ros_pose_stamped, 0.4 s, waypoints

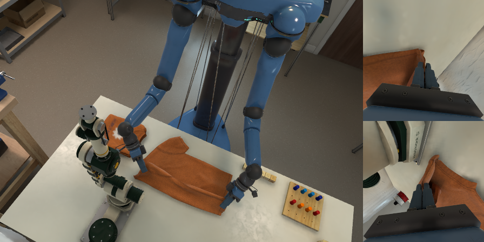R 646 -162 858, 41 60 -68, -63 -35 -69, 6. L 657 259 843, 64 -30 -71, 76 13 64, 7. Base. Camera 1089 83 2103, -53 -12 -84, -36 93 9
right_pose: {position: {x: 0.6461, y: -0.1621, z: 0.8575}, orientation: {x: -0.819, y: 0.411, z: -0.054, w: 0.396}}
right_gripper: {position: 0.0062}
left_pose: {position: {x: 0.6566, y: 0.2587, z: 0.8432}, orientation: {x: 0.649, y: 0.657, z: 0.127, w: 0.362}}
left_gripper: {position: 0.0071}
base: {forward: 0.0000, left: 0.0000, turn_left: 0.000}

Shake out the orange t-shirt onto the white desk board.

right_pose: {position: {x: 0.6242, y: -0.1623, z: 0.8746}, orientation: {x: -0.826, y: 0.399, z: -0.067, w: 0.392}}
right_gripper: {position: 0.0000}
left_pose: {position: {x: 0.6469, y: 0.2608, z: 0.8531}, orientation: {x: 0.650, y: 0.654, z: 0.142, w: 0.360}}
base: {forward: -0.0001, left: 0.0000, turn_left: 0.000}
